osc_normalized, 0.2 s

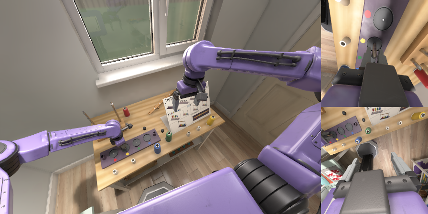R 390 -231 429, 0 0 -100, 0 -100 0, 94. L 463 123 85, 0 -1 -100, 96 26 0, 22. Base. Camera 124 -24 781, 62 -20 -76, -31 -95 0

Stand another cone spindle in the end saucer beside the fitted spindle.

[0.000, 0.000, 0.000, 0.000, 0.000, 0.000, -1.00, -0.001, 0.000, 0.138, 0.000, 0.001, 0.013, 0.53, 0.000, 0.000, 0.000]
